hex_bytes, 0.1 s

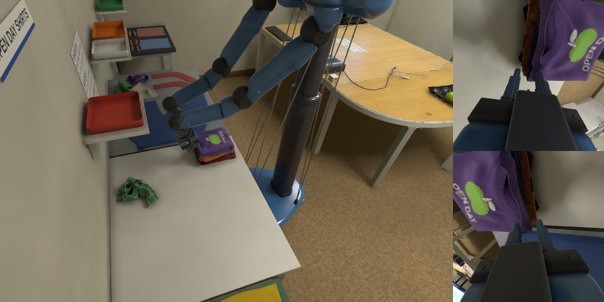R -173 927 1122, 37 92 8, -87 38 -31, 34. L -129 927 992, 34 93 16, 88 -38 29, 34. Base. Camera 1023, 2 68 73, 100 -3 0

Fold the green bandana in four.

80485E7D97857FA7F6A357FE7A87DC870805807A3F800800800
